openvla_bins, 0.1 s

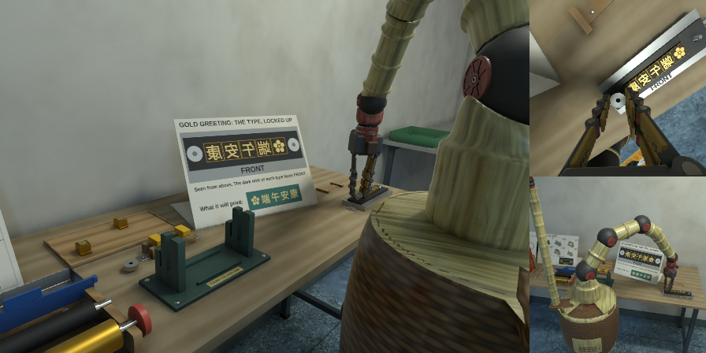R 298 41 1152, -6 95 30, 97 -1 23, 27. Base. Camera 1229, 6 -95 -30

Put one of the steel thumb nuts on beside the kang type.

128 128 128 128 128 128 81 128 128 128
